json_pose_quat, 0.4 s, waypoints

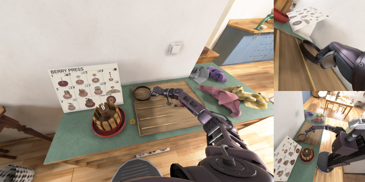R 565 -218 833, 34 38 -86, 58 63 51, 0, tips 12 34 103, 20 42 105, 7 45 105, -8 33 50, -18 33 46. Base. Camera 129 -18 1385, 67 -13 -74, -19 -98 0
{"arm": {"position": [0.565, -0.218, 0.833], "rotation": [0.093, 0.350, 0.899, 0.247], "gripper": 0.000, "thumb": [0.012, 0.034, 0.103], "index": [0.020, 0.042, 0.105], "middle": [0.007, 0.045, 0.105], "ring": [-0.008, 0.033, 0.050], "little": [-0.018, 0.033, 0.046]}, "base": [0.000, 0.000, 0.000]}

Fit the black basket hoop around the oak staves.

{"arm": {"position": [0.565, -0.218, 0.881], "rotation": [0.094, 0.350, 0.898, 0.248], "thumb": [0.018, 0.062, 0.088], "index": [0.015, 0.028, 0.098], "middle": [0.004, 0.030, 0.095], "ring": [-0.008, 0.033, 0.049], "little": [-0.018, 0.034, 0.044]}}
